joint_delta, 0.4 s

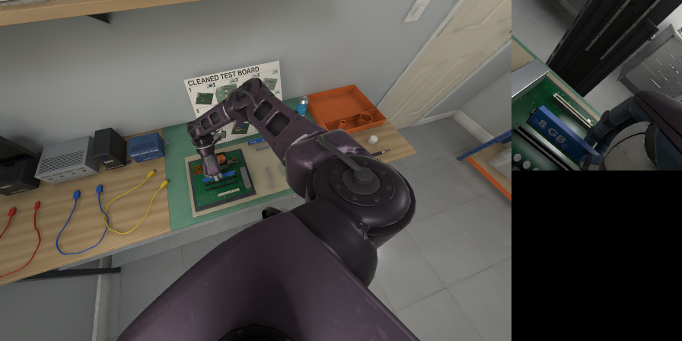R joints 75 24 -122 60 -49 74 44, 433 -141 78, -1 1 -100, -91 41 1, 2, tips 13 32 104, 20 47 105, 5 47 105, -8 35 48, -18 34 44. Torso joints 800. Base. Head -42 62. Camera 100 -46 702, 35 -32 -88, -67 -74 0

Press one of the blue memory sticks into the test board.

R484491501478498496489498t502515494i499493497m500492496r500500501l500500500 B500500500
